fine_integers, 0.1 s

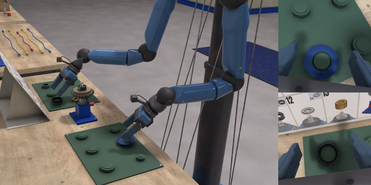R 610 -384 76, 69 -2 -72, -2 -100 0, 90. L 471 109 63, 59 -36 -72, -52 -85 0, 94. Base. Camera 1062 1208 782, -46 -79 -40, -87 49 3
60952,-38396,7647,29074,-347,11662,9000,47143,10872,6317,26338,-7403,10672,9400,0,0,0

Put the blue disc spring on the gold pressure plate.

60969,-38396,7638,29073,-345,11659,9000,47176,10832,4578,26405,-7361,10739,9400,6,-6,-1
